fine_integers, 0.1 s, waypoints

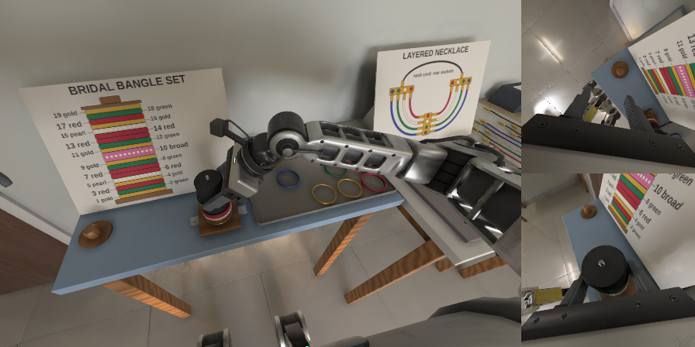R 391 36 107, 13 69 -71, 98 -19 0, 67. L 357 354 227, 0 0 -100, 70 -71 0, 60. Base. Head -11 48. Camera 117 -16 452, 65 -13 -75, -20 -98 0
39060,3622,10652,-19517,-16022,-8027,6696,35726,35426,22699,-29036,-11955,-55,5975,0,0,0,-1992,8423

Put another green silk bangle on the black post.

39119,3605,7764,-19536,-16013,-8052,6195,35724,35427,22698,-29036,-11954,-55,5975,-1,2,3,-2096,8392
